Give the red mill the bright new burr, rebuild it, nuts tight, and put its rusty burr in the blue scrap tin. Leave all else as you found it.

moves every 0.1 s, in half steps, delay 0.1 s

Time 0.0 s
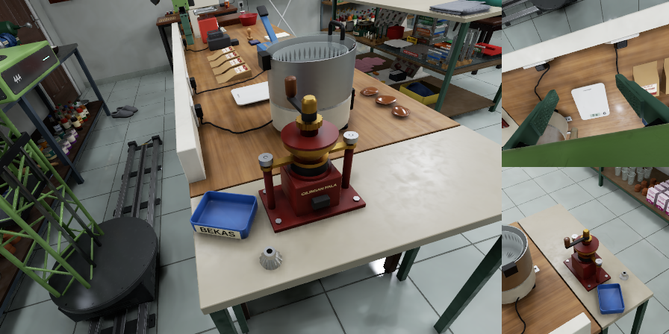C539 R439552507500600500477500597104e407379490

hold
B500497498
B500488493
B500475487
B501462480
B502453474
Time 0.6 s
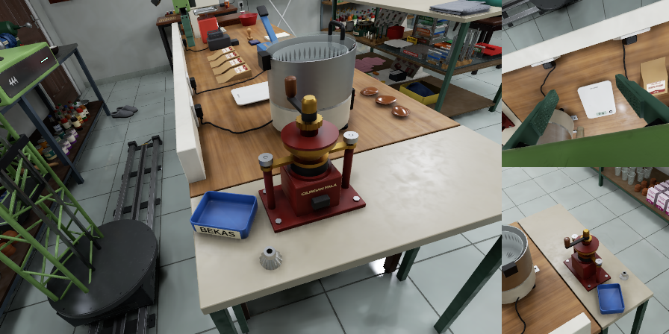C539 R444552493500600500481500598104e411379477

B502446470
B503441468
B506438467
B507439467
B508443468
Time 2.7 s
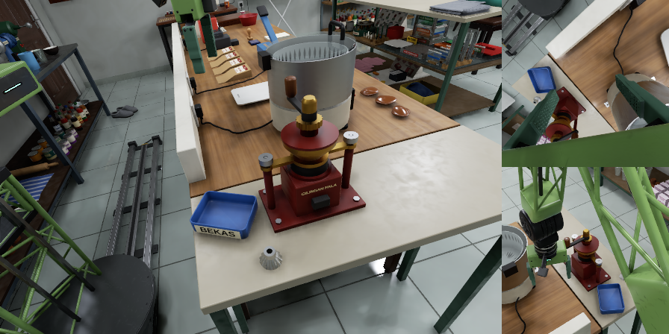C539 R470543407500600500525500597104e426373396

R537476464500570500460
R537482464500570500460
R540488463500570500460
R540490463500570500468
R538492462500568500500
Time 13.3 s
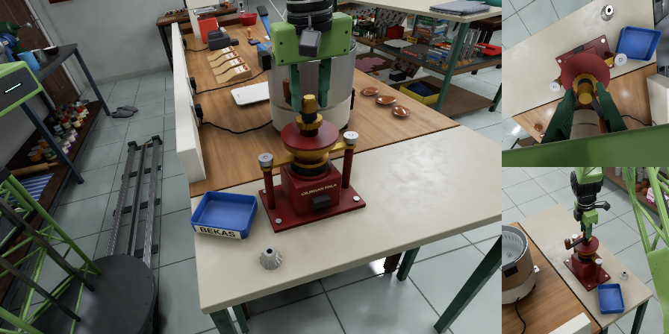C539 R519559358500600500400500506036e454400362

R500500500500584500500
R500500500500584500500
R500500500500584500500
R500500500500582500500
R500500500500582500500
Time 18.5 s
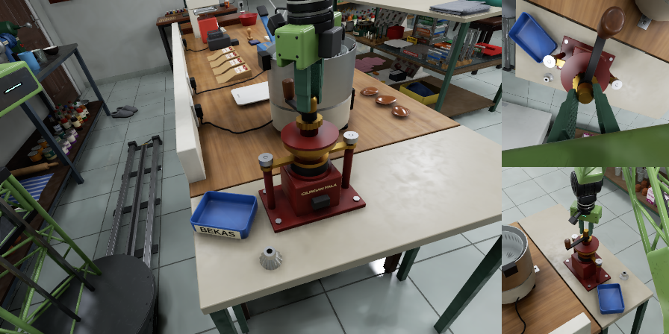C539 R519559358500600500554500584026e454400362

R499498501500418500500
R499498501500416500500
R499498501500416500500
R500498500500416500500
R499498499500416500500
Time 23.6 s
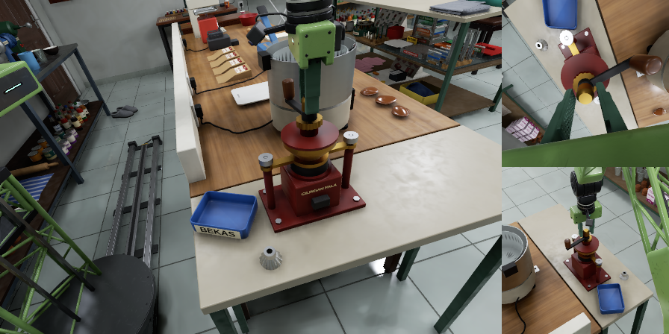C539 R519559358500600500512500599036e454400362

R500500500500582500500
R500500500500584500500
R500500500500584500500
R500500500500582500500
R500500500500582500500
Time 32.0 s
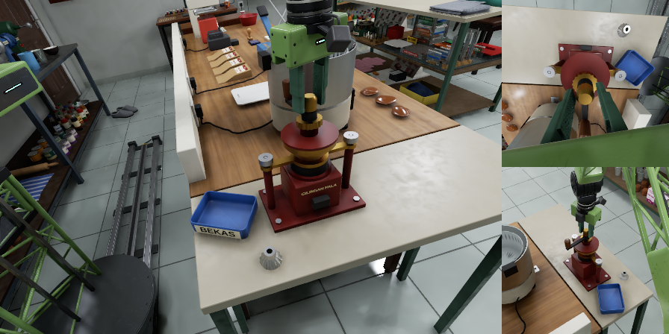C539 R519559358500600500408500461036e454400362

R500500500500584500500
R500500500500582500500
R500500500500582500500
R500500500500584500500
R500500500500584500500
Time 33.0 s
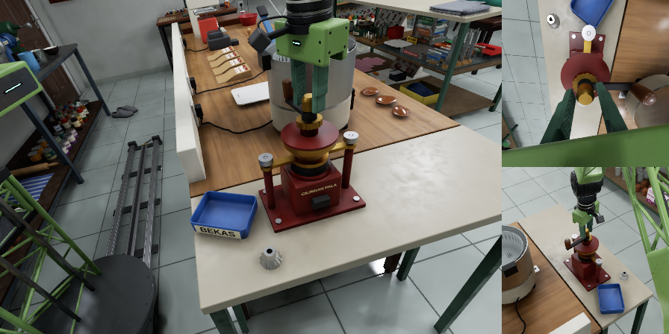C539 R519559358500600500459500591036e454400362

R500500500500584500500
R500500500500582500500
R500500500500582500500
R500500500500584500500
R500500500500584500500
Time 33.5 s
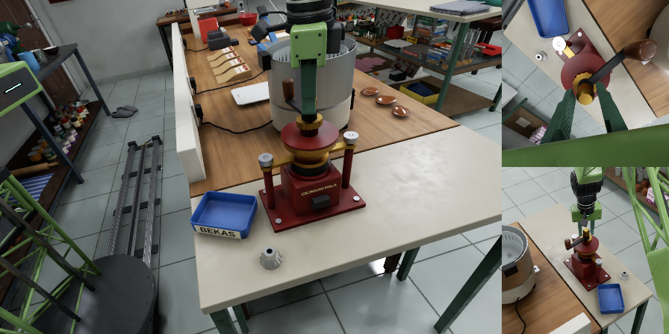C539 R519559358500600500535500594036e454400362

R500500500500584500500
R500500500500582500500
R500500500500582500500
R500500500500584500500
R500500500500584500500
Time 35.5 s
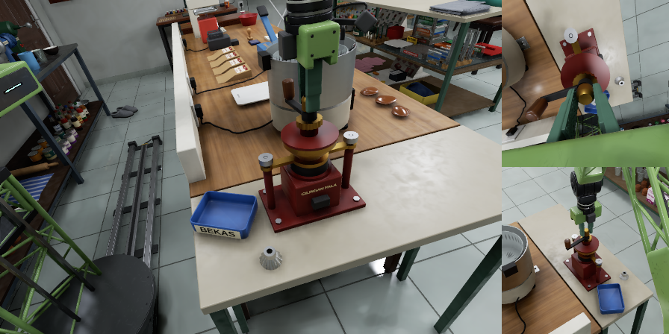C539 R519559358500600500515500401026e454400362

hold
R500500500500498500492
hold
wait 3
R500500500500466500500
R500500500500432500500
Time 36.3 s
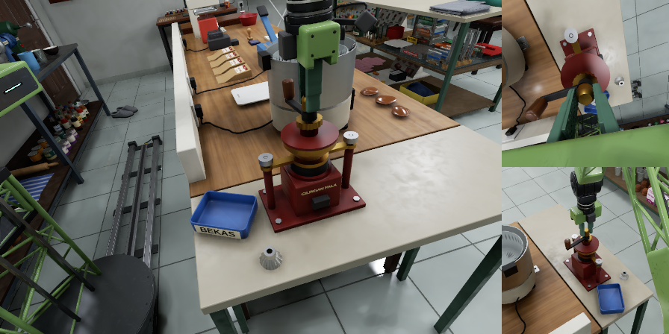C539 R519559358500600500519500402026e454400362

R500500500500418500500
R499500501500416500500
R499500501500416500500
R500500500500418500500
R500500500500418500500
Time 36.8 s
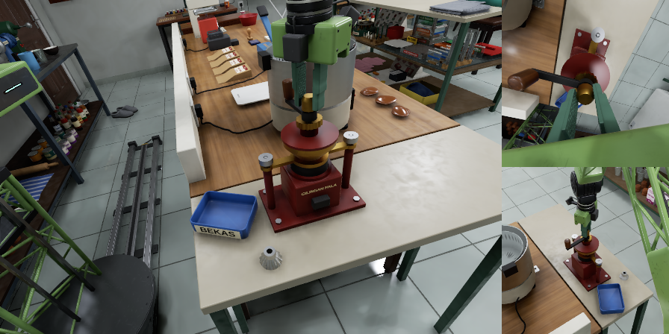C539 R519559358500600500581500441026e454400362

R500500500500416500500
R499500501500416500500
R499500501500416500500
R500500500500416500500
R500500500500416500500
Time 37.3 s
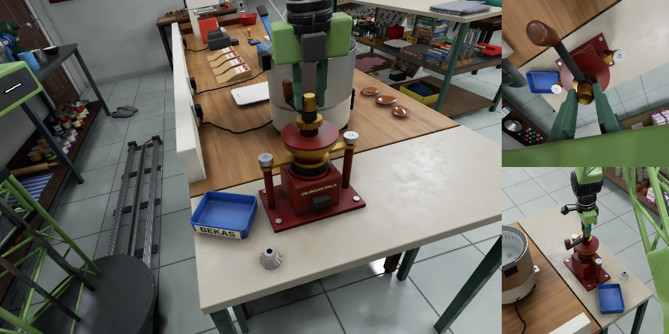C539 R519559358500600500599500515026e454400362

R500500500500418500500
R499500501500418500500
R499500501500416500500
R499500501500416500500
R500500500500416500500
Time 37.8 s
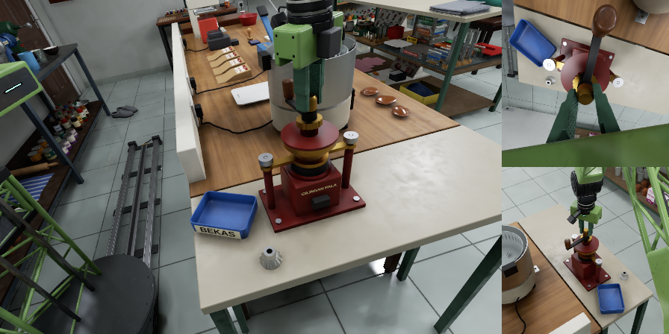C539 R519559358500600500561500580026e454400362

R500500500500416500500
R500500500500418500500
R499500501500418500500
R499500501500416500500
R500500500500416500500
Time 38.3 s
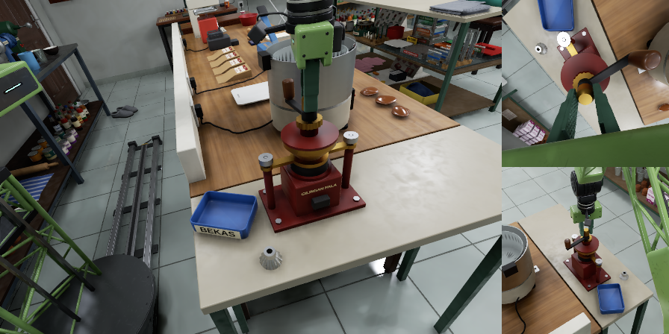C539 R519559358500600500488500599026e454400362

R500500500500416500500
R500500500500416500500
R500500500500418500500
R500500500500418500500
R500500500500416500500
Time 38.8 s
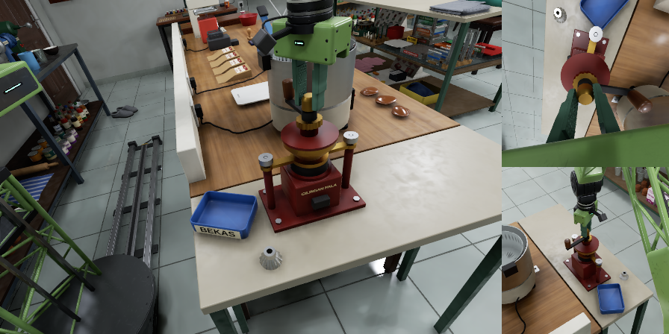C539 R519559358500600500422500563026e454400362

R500500500500416500500
R500500500500416500500
R500500500500416500500
R500500500500418500500
R500500500500418500500
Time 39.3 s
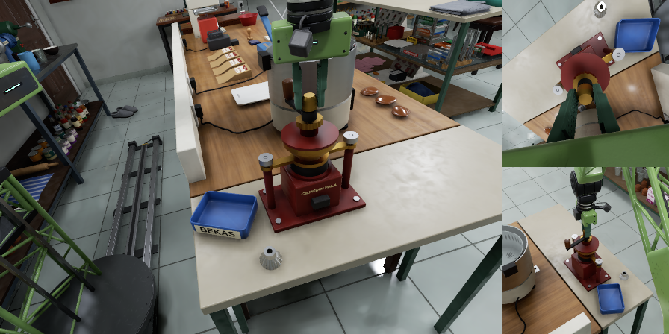C539 R519559358500600500400500490026e454400362

R500500500500416500500
R500500500500416500500
R500500500500416500500
R500500500500416500500
R500500500500416500500
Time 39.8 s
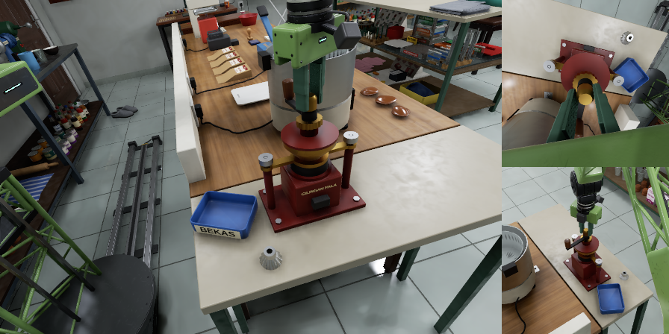C539 R519559358500600500436500424026e454400362

R500500500500428500500
R500500500500458500500
hold
hold
R500500500500500500510
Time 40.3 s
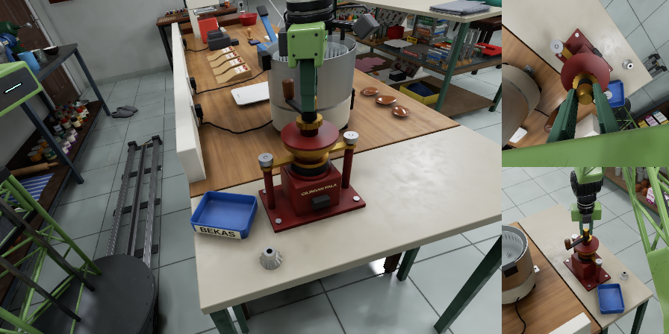C539 R519559358500600500472500404026e454400362

hold
hold
hold
R500500500500502500500
R500500500500526500500
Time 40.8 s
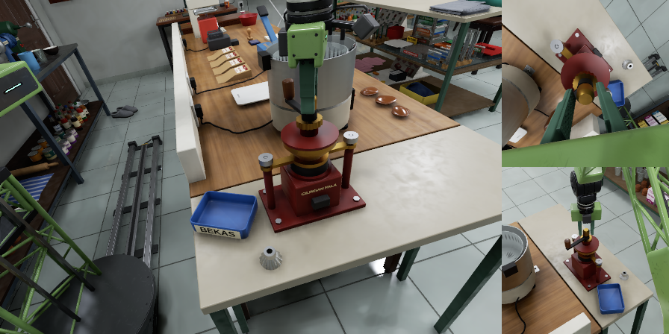C539 R519559358500600500472500404036e454400362

R500500500500558500500
R500498500500578500500
R500498500500584500500
R500500500500584500500
R500502500500584500500
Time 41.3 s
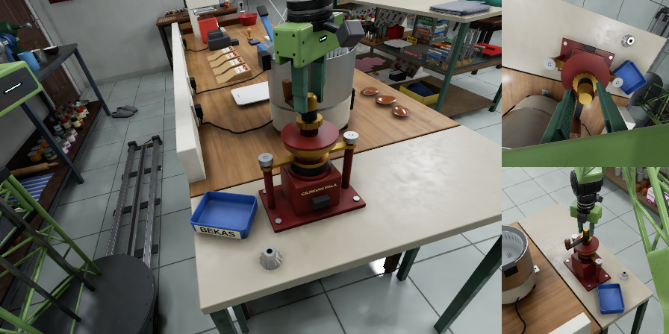C539 R519558358500600500419500442036e454400362

R500500500500584500500
R500498500500584500500
R500500500500584500500
R500500500500584500500
R500500500500584500500
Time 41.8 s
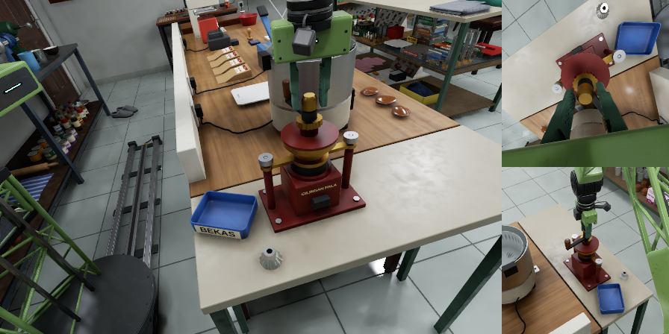C539 R519559358500600500401500516036e454400362

R499500501500584500500
R500500500500584500500
R500500500500584500500
R500500500500570500483
R500500500500538500500
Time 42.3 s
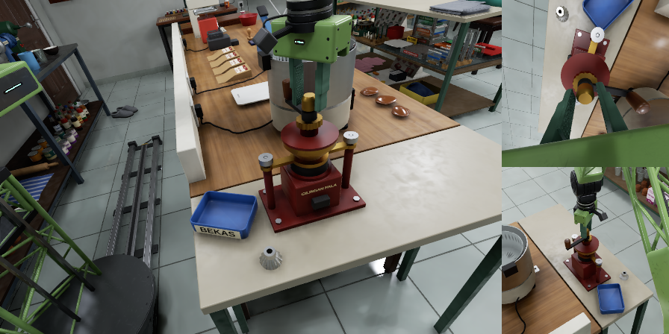C539 R519558358500600500438500579036e454399362

R500500500500512500500
hold
hold
R500500500500500500492
hold
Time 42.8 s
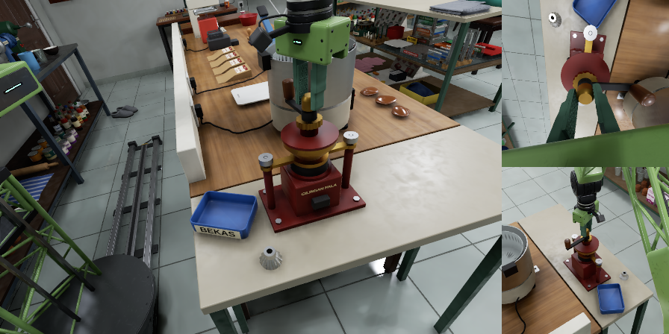C539 R519558358500600500443500582026e454400362

hold
R500500500500464500500
R500500500500430500500
R500500500500416500500
R500500500500416500500
R500500500500416500500
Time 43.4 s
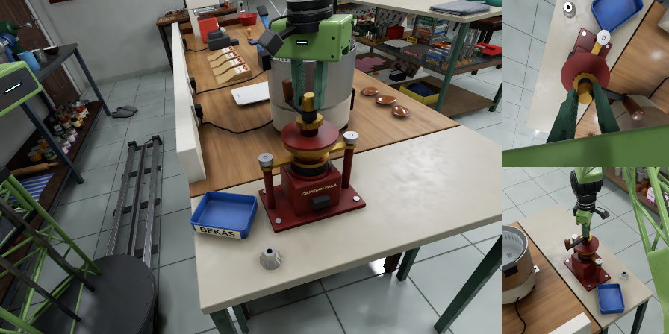C539 R519558358500600500411500546026e454400362

R500500500500416500500
R500500500500416500500
R500500500500416500500
R500500500500416500500
R500500500500416500500
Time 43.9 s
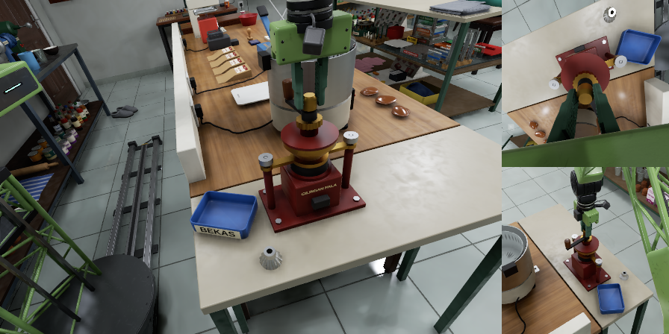C539 R519558358500600500405500470026e454400362

R500500500500416500500
R500498500500416500500
R500498500500416500500
R500498500500416500500
R500496500500436500500
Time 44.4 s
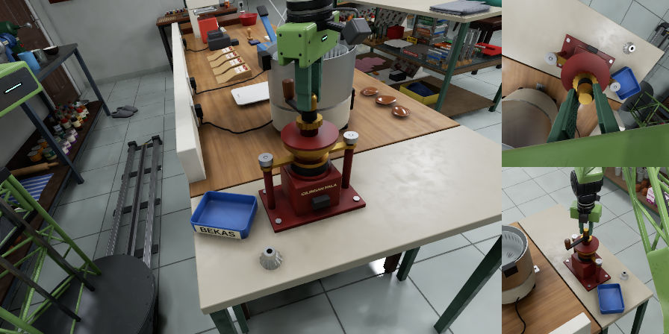C539 R519558358500600500453500412026e454399362

R500492500500470500500
R500492500
hold
hold
R500496500
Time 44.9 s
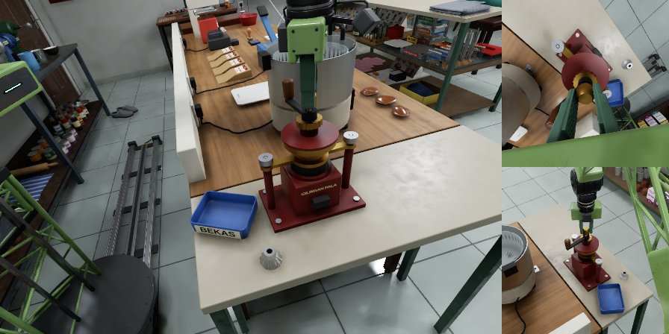C539 R519557358500600500473500404026e454399362

R500484500
R508472497500502500500
R532476486500512500500
R556488476500526500500
R573508470500546500500
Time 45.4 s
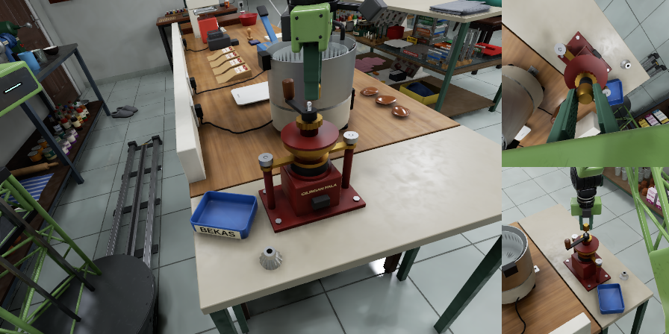C539 R524553356500600500467500406026e454399361

R577522468500562500500
R573538470500570500500
R567550473499572499500
R559558476499572499500
R550566479499574499500
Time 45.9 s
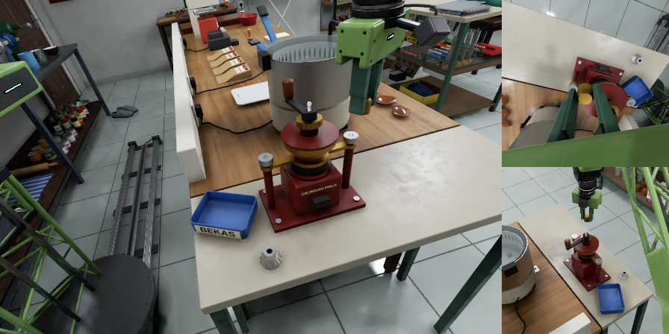C539 R542561348499600500420499441026e465416356

R542572482500574497500
R535576486500572497500
R528578488500572500500
R527582489500574500500
R520584491500574500500
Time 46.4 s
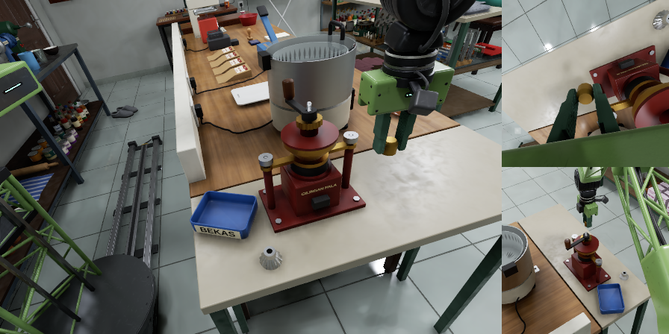C539 R552581344499600500400499504026e475436353

R514584494500572500500
R513584495499572499500
R510586495499570499500
R506588497500558500500
R503588497501542499500
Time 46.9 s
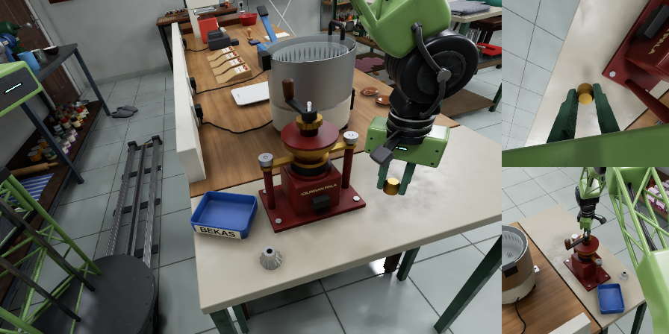C539 R556604342499600500424500565026e483455351

R501568499500522497500
R500540500500508500500
R500516500500502500500
R500508500
hold
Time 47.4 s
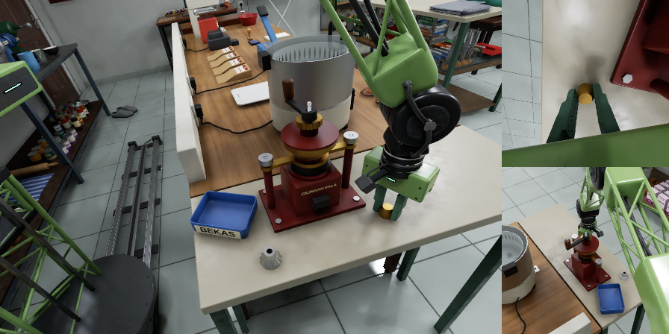C539 R556618342500600500434500575026e485464351

hold
R500500500500500500510
hold
hold
hold
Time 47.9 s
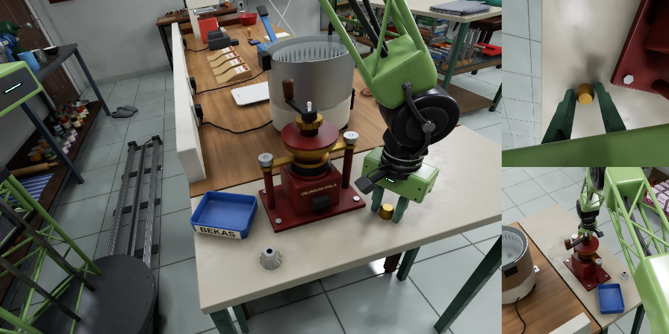C539 R556618342500600500434500575036e485464351

hold
hold
R500472500
R500440500500502500500
R499412501500516500500
R496404502500534500504
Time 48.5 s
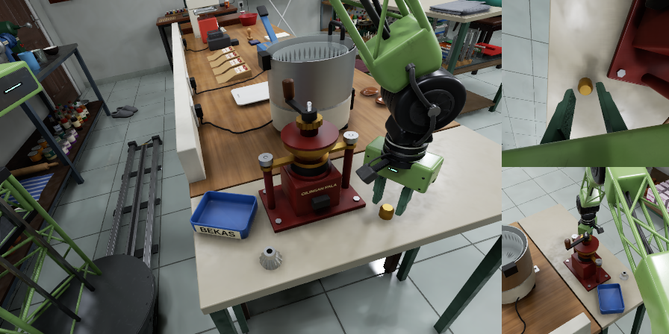C539 R556607342500600500438500578036e482455351

R494404503500552500500
R492408503500564500500
R490416505500570500500
R486418506501570501500
R480416509501570501500
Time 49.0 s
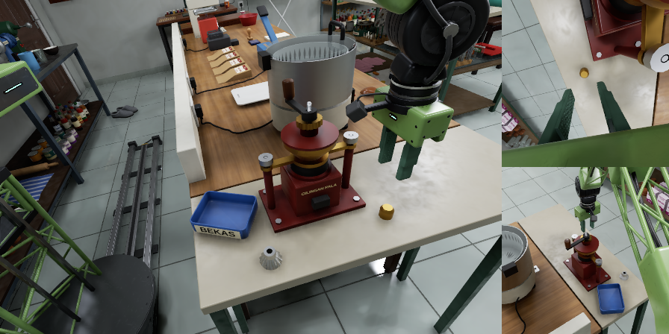C539 R554583343501600500490500600040e475435353

R476418511499570501500
R469420512499570501500
R465424514500570500500
R459428517501570501500
R451434523501570501500
